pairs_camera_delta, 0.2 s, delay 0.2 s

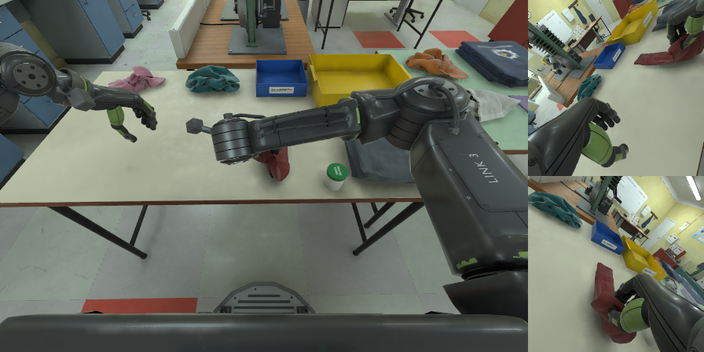R -9 -64 556, 7 43 90, 41 -83 37, 4, tips 16 40 122, 21 60 125, 4 59 125, -13 55 122, -28 56 109. L -312 -115 526, -1 59 81, -53 68 -50, 40, tips 15 -20 124, 21 -74 125, 4 -74 125, -13 -75 122, -27 -77 109. Base. Head 0 54. Camera 512, 0 -59 -81

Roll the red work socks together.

R: position x=-11 y=+34 z=-8 rotation rx=-1.7 ry=+4.4 rz=+6.7 grip=-4 thumb thumb_x=+0 thumb_y=+11 thumb_z=-4 index index_x=+0 index_y=-9 index_z=-3 middle middle_x=+0 middle_y=-4 middle_z=-2 ring ring_x=+0 ring_y=-1 ring_z=+0 little little_x=+0 little_y=+1 little_z=+0 | L: position x=+0 y=+0 z=+0 grip=+1 thumb thumb_x=+0 thumb_y=+0 thumb_z=+0 middle middle_x=+0 middle_y=+0 middle_z=+0 little little_x=+0 little_y=+0 little_z=+0 | base forward=+0 left=+0 turn_left=+0.0
